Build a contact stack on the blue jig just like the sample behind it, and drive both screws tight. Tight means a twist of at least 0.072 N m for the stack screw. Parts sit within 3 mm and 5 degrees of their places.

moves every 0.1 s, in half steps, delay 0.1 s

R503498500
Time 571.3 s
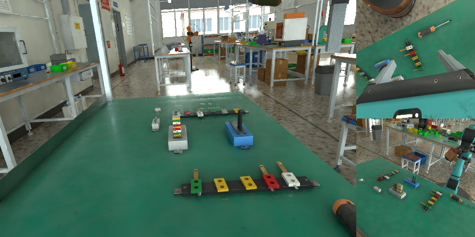C520 R563511342500600500484500401110

B500504500
B500516500
B500532500
B499546500
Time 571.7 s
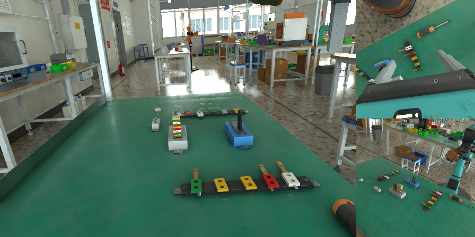C520 R562510339500600500484500401110

B499556500
B499560500
B499560499
B499554499
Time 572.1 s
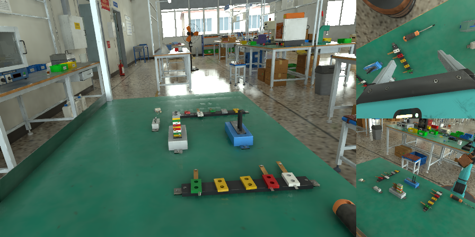C520 R559511316500600500484500401110

B500544500
B500530501
B500514500
hold
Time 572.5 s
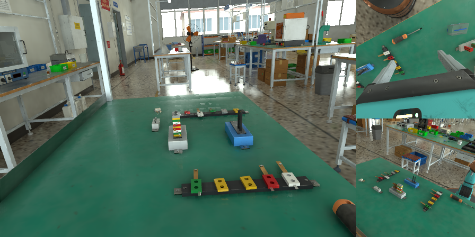C520 R556511299500600500484500401110

hold
hold
hold
hold
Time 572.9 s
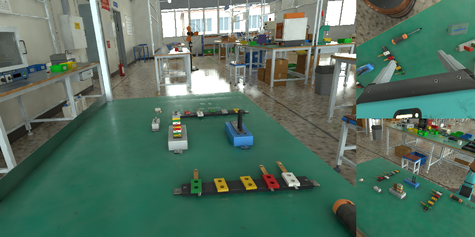C520 R556511300500600500484500401110

hold
R497504510501506502460
R493510520504512505460
R484520538508520507460
R477526553510528510460
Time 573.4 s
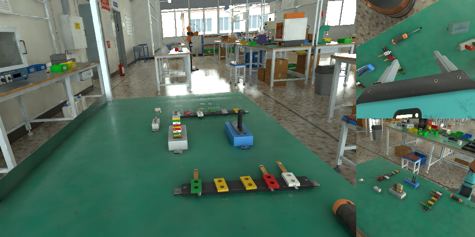C520 R556511301499600501481500402081

R472534565514536512469
R469538574515540513500
R469540577517542515500
R465540580517542515500
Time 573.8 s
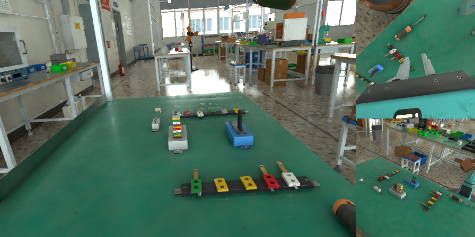C520 R550518312493599509460506409032

R467542578518542517500
R465542580518542517500
R468542580518542517500
R470542579517544515500
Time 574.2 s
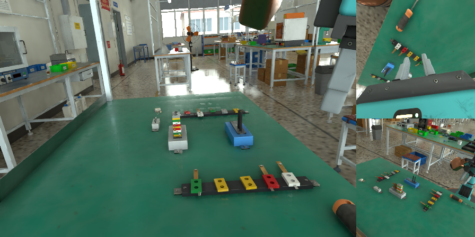C520 R545524324489597519441509420032

R469544577517544515500
R469548574517544515500
R470550573517542515500
R474552571517542515500
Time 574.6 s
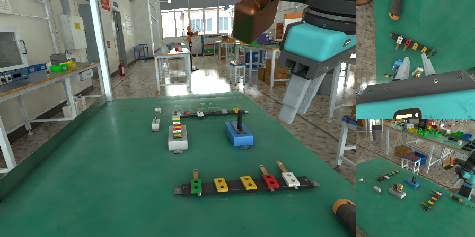C520 R539533339487594533419510441032

R476556567517542515500
R476562564517544515500
R479564559517544515500
R482570552518542514500
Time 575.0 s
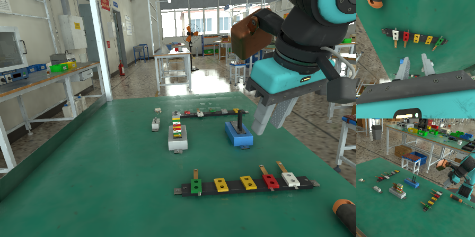C520 R535542349489590543408507461032

R486574544518542514500
R490578536515538513500
R494574522510528510500
R498562514
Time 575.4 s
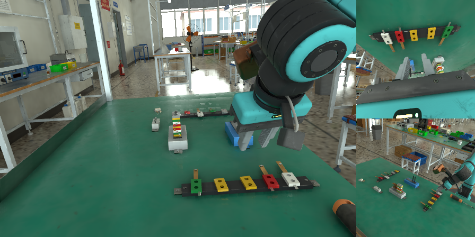C520 R532555357494584553401502486032

R501544504
R501526502
R503514500
hold
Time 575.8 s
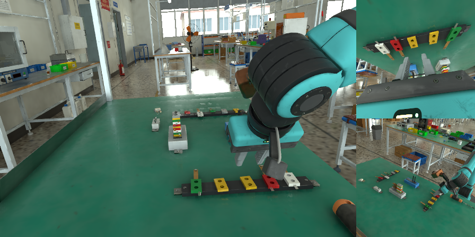C520 R531564358495583556400500492032

hold
hold
R500498500
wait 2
R503496500
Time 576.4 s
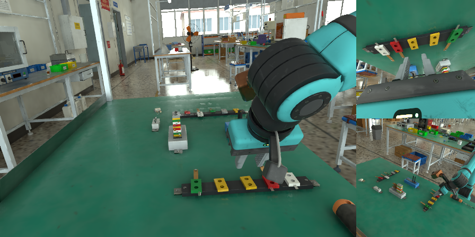C520 R531565358495583556400500492032

hold
hold
hold
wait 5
R500512500
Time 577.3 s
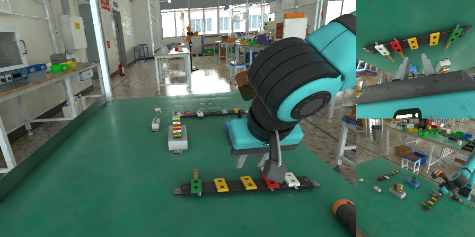C520 R531564358495583556400500492032

R498524501
R500536503
R501538502
R503532500
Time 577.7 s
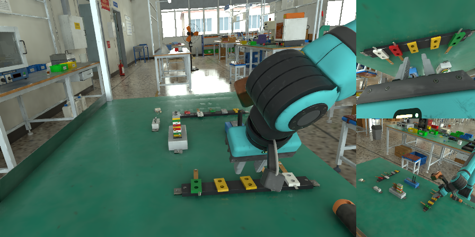C520 R531569359495583556400500492032

R503528500
R502520499
R502512499
R502506499
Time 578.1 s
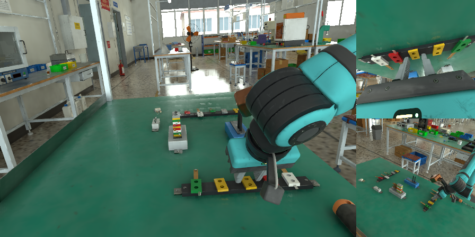C520 R531574359495583556400500492032

hold
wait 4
R503496500
hold
hold
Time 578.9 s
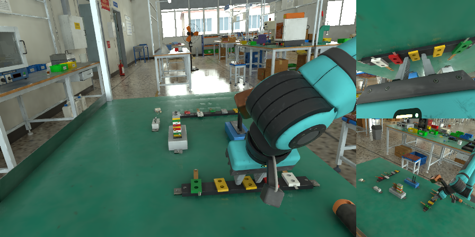C520 R531574358495583556400500492032

R503498500500498500484
hold
hold
hold
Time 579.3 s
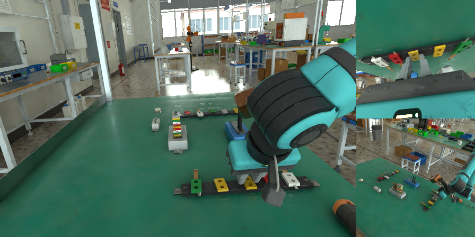C520 R531574358495583556400500491021

R501492502
R501482502500502500493
R502460503500502500504
R502436506
R506414521
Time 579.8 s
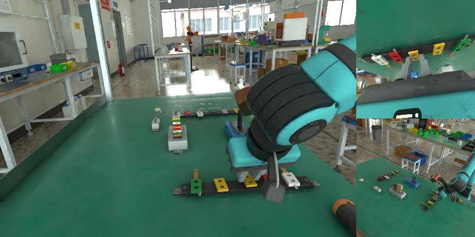C520 R531572359495583556400500492021

R509398541
R514400567500502500500
R518412592500504500500
R521436613501506502500
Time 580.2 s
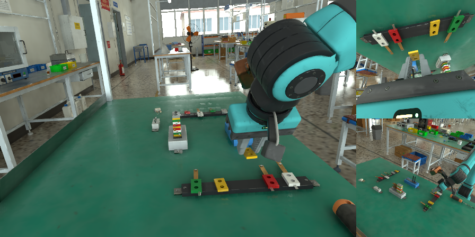C520 R532557364496583555400500492021

R522458624501506502500
R524476630503506500500
R524488633
R524494633502504499500
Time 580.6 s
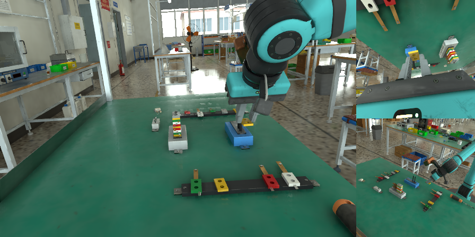C520 R536548384497583555400499495021

R524498633502504499500
R522500624
R521504610
R516506583
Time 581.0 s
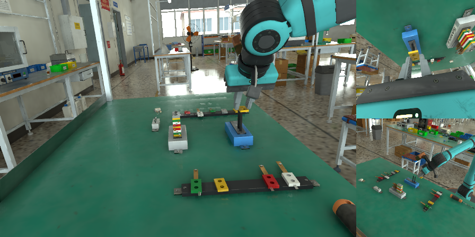C520 R539548406499583555400500497021

R511510554
R505510529
hold
R502502503
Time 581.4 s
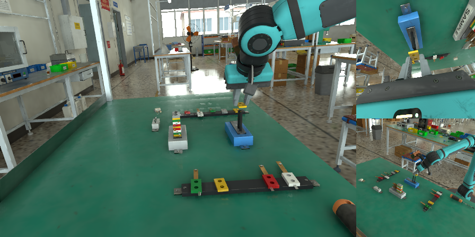C520 R541550418499583556400500498021

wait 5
R500496497
hold
hold
hold
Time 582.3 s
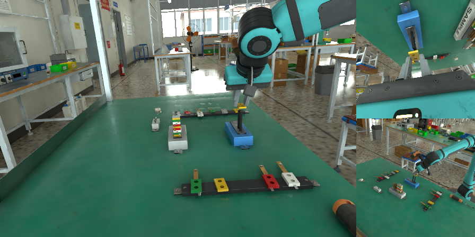C520 R541550418499583556400500498021

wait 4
R502506499
R500514497
R500518497
R500516497
R502512499
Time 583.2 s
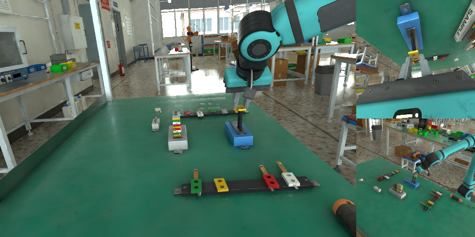C520 R541552418499583556400500498021

R502512499
R502518499
R502528499
R502540499
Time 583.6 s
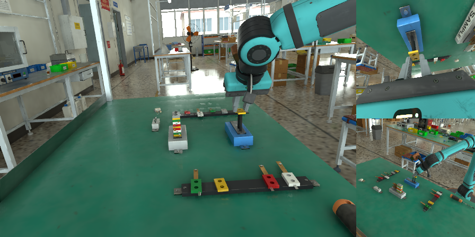C520 R541555418499583556400500498021

R502548499
R502554499
R502554499
R502540499
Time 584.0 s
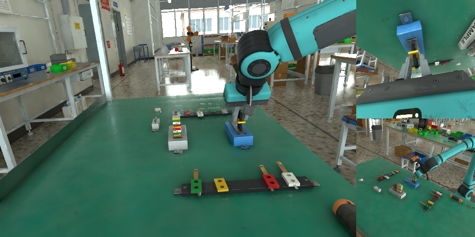C520 R541563418499583556400500498021

R502524499
hold
hold
hold
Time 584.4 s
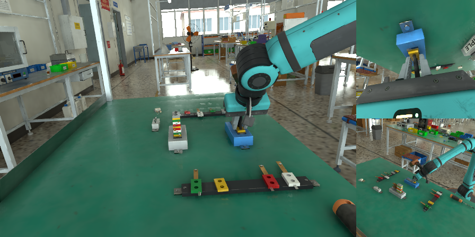C520 R541568418499583556400500498021

R502500499501500502511
hold
R502498499
hold
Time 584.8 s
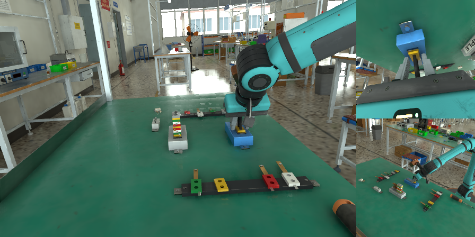C520 R541569418498583556400500498032

R502488499
R502474499
R501450502
R500424507
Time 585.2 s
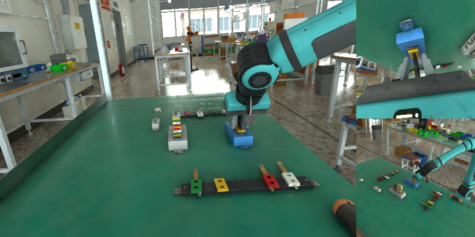C520 R541566418498583556400500497032

R496408528
R490404556
R484422588499500498500
R481450610497500500500
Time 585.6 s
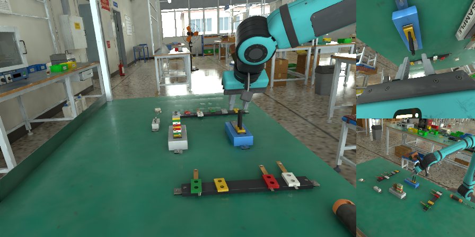C520 R540552424498583556400500497032

R479476627
R478490633498502501500
R477496634
R477498634499502498500
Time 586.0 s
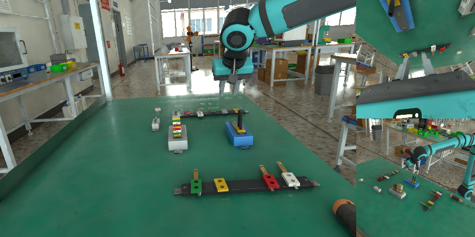C520 R536548445499584554400500498032

R477504631
R477514631497502500500
R478532625
R479552617498502501500
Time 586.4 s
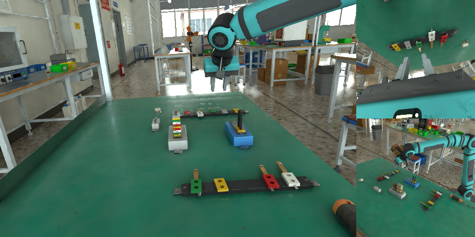C520 R532550468500585553400500499032

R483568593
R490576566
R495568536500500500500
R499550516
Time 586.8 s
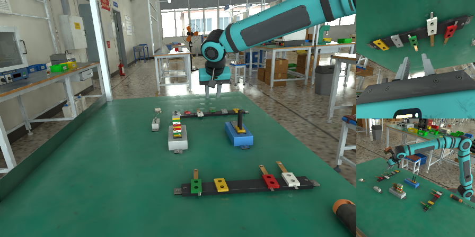C520 R529561483500585552400500500032

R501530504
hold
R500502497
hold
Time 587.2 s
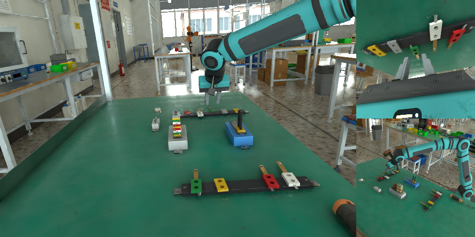C520 R529567485500586552400501500032

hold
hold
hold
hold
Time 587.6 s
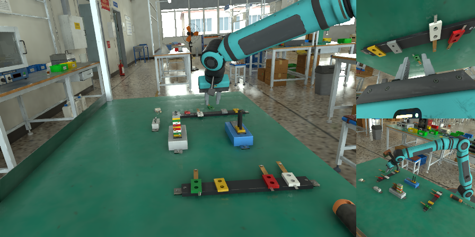C520 R529567485500586552400500500032

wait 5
R504496515
R504496535503498500500
R504496565508492501500
R504498588511486501500
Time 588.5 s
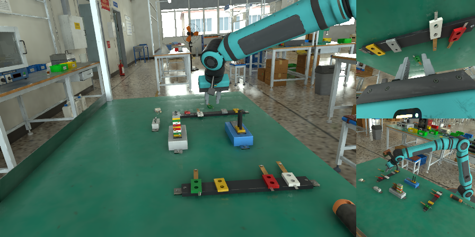C520 R529567487500585552400500499032

R503500596514482502500
R505504592514482502500
R503506566511488501500
R503508540508492501500
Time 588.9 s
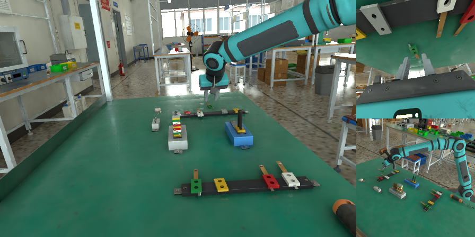C520 R529568502495582557400500491032

R501504517
R502500506
hold
R502498499
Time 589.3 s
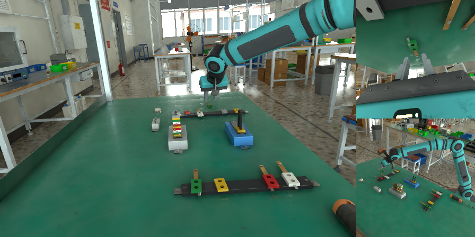C520 R529569507492580560401500487032

hold
hold
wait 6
R500510497
R500526497
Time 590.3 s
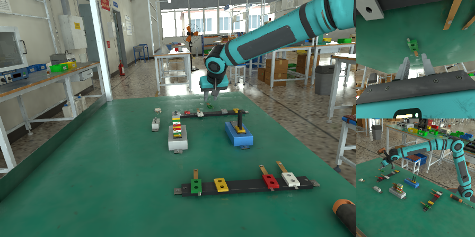C520 R529569508492580560401500487032

R500534497
R502532499
R502522499
R502514499
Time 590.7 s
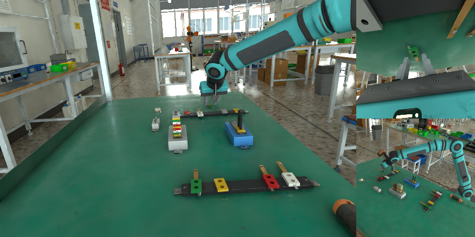C520 R529575508492580560401500487032

R500506497
hold
hold
hold
R502496499500500500484
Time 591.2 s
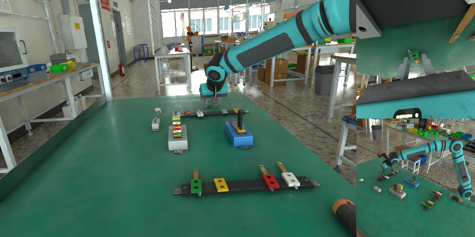C520 R529577507492580560401500487032

hold
hold
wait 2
R503486498500500500493
R503472498
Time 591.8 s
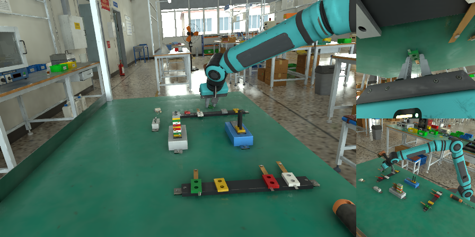C520 R529577508492580560401500487022

R504446495501500502504
R501424489
R504402472501502502500
R507390454500502500500
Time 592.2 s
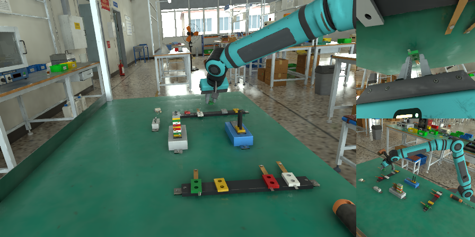C520 R529570507492580560401500487021

R511394429500504500500
R512408407
R516434389500504500500
R517454378500504500500
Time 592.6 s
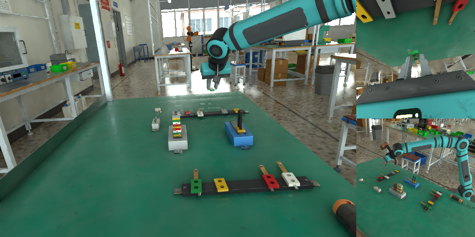C520 R531553497493579560401499489021

R518474370499506498500
R519486367499506498500
R520494366499506498500
R520498366
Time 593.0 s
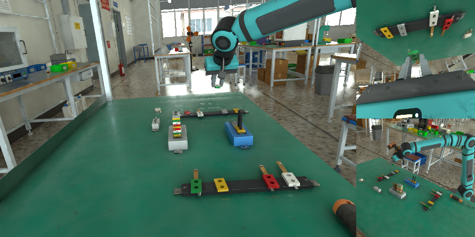C520 R533548476495579561400500492021

R520498366498504501500
R519496367498504501500
R519496367498506501500
R519498367499506498500
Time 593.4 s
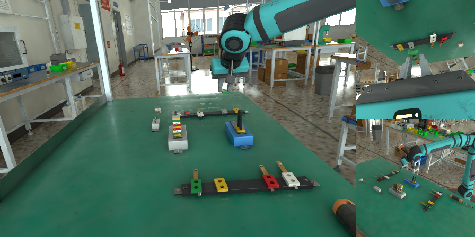C520 R536548454496579561400499494021

R519498367
R517500371
R516502387
R512506407
